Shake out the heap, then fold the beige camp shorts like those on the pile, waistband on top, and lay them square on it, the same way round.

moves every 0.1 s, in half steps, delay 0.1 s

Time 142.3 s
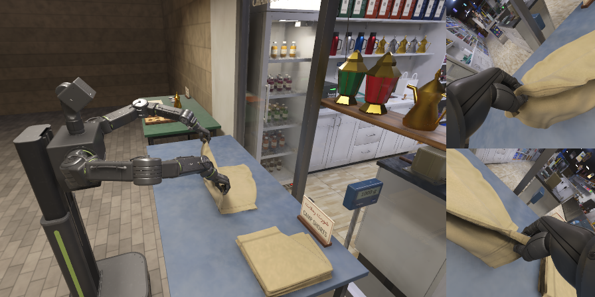C526 R502677493503600501595496531000t514538602i518550606m500548605r489541602l477543592e438609426 L476656588503600500403503478000t516460601i519448606m504453604r489458602l477456592e379605603

hold
hold
hold
hold
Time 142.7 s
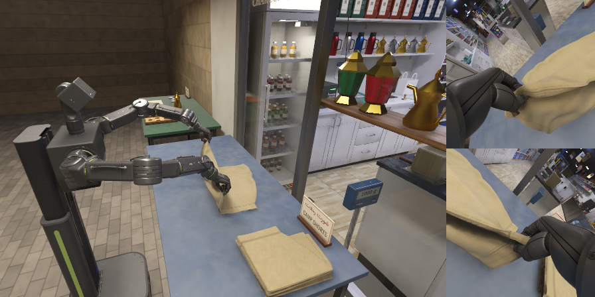C526 R503677494504600501595496531000t514538602i518550606m500548605r489541602l477543592e438609427 L477655588503600500403503477000t516460601i519448606m504453604r489458602l477456592e379605602

hold
hold
hold
hold
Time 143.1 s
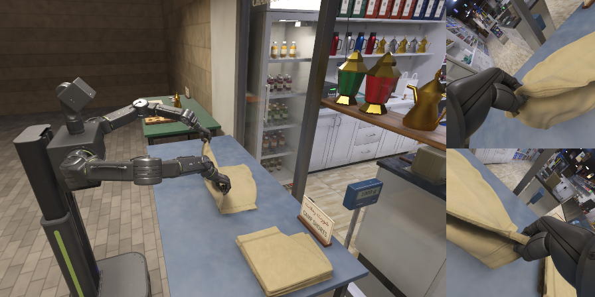C526 R503677494504600501595496531000t514538602i518550606m500548605r489541602l477543592e438609427 L477655588503600501403503477000t516460601i519448606m504453604r489458602l477456592e379605602

hold
hold
hold
hold
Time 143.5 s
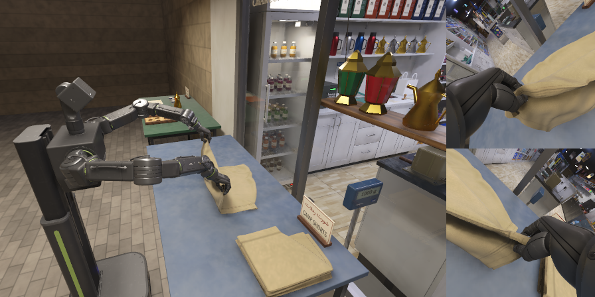C526 R503677494504600501595496531000t514538602i518550606m500548605r489541602l477543592e438609427 L477655588503600501403503477000t516460601i519448606m504453604r489458602l477456592e379605602

hold
hold
hold
hold
